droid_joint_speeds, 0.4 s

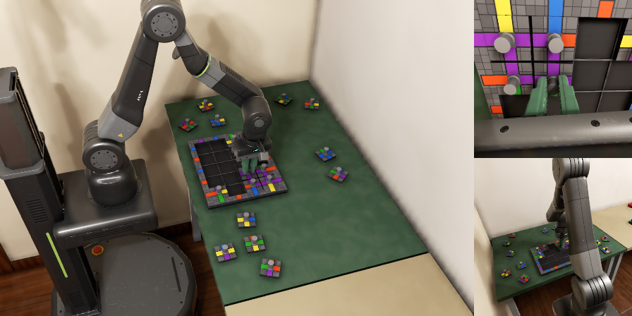R joints 4 35 98 5 51 76, 471 -80 39, -7 7 -100, -99 -12 6, 14. Torso joints 389. Base. Camera 143 -1078 1079, 20 70 -69, 96 -28 0

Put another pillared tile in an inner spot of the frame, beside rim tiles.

[-0.09, -0.05, 0.19, -0.22, -0.33, 0.24, 0.92, 0.000, 0.000, 0.000, 0.000]
